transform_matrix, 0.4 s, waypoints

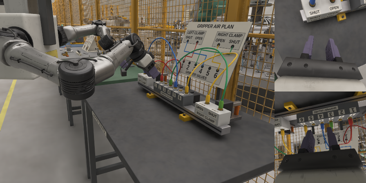R 597 -55 189, 55 30 -78, -47 88 0, 34. L 429 265 161, 63 -3 -78, 6 -99 8, 34. Base. Camera 589 -998 409, -6 95 -31, 100 7 0
right matrix: -0.684 -0.475 0.554 0.597 -0.365 0.880 0.303 -0.055 -0.632 0.005 -0.775 0.189; gripper: 0.034
left matrix: 0.778 0.056 0.626 0.429 0.097 -0.995 -0.031 0.265 0.621 0.085 -0.779 0.161; gripper: 0.034
base: 0.000 0.000 0.000

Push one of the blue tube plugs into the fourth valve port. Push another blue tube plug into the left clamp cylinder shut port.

right matrix: -0.686 -0.475 0.551 0.592 -0.367 0.880 0.302 -0.058 -0.628 0.005 -0.778 0.193
left matrix: 0.784 0.057 0.619 0.423 0.098 -0.995 -0.033 0.262 0.613 0.087 -0.785 0.163
